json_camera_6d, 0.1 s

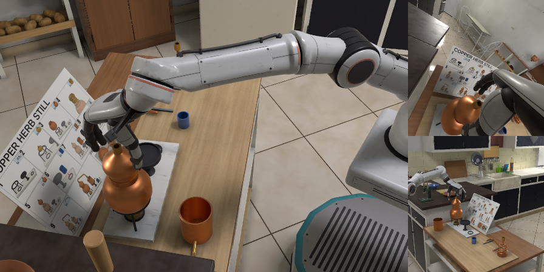R -203 38 1013, 4 69 73, -82 -39 41, 99, tips 21 6 177, 34 126 178, 9 126 178, -14 58 90, -31 57 80. Camera 1788, -3 -69 -72
{"arm": {"position": [-0.203, 0.038, 1.013], "rotation": [-0.566, 0.616, -0.549, -0.824, -0.388, 0.414], "gripper": 0.099, "thumb": [0.021, 0.006, 0.177], "index": [0.034, 0.126, 0.178], "middle": [0.009, 0.126, 0.178], "ring": [-0.014, 0.058, 0.090], "little": [-0.031, 0.057, 0.080]}}

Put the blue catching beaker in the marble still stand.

{"arm": {"position": [-0.203, 0.038, 1.014], "rotation": [-0.565, 0.616, -0.548, -0.824, -0.387, 0.414], "gripper": 0.099, "thumb": [0.021, 0.006, 0.177], "index": [0.034, 0.127, 0.178], "middle": [0.009, 0.126, 0.178], "ring": [-0.014, 0.058, 0.093], "little": [-0.031, 0.057, 0.081]}}
